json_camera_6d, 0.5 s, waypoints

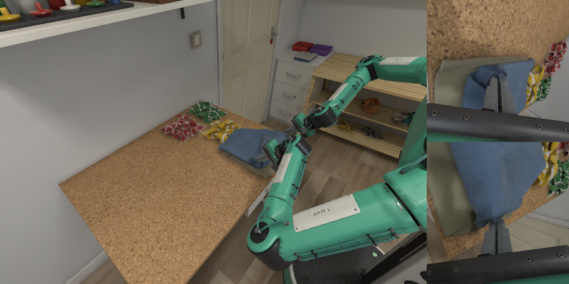R 381 -53 1067, -49 26 83, -64 -75 -14, 2. L 209 74 934, -49 27 83, -58 -81 -8, 3. Base. Camera 1555, -4 -75 -66
{"right": {"position": [0.381, -0.053, 1.067], "rotation": [-0.591, 0.604, -0.535, -0.641, -0.754, -0.143], "gripper": 0.002}, "left": {"position": [0.209, 0.074, 0.934], "rotation": [-0.647, 0.522, -0.556, -0.581, -0.810, -0.084], "gripper": 0.003}, "base": [0.000, 0.000, 0.000]}

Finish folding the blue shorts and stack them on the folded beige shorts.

{"right": {"position": [0.408, -0.019, 1.067], "rotation": [-0.591, 0.608, -0.529, -0.622, -0.762, -0.180], "gripper": 0.000}, "left": {"position": [0.236, 0.110, 0.934], "rotation": [-0.649, 0.522, -0.554, -0.556, -0.822, -0.124], "gripper": 0.002}, "base": [0.000, 0.000, 0.000]}
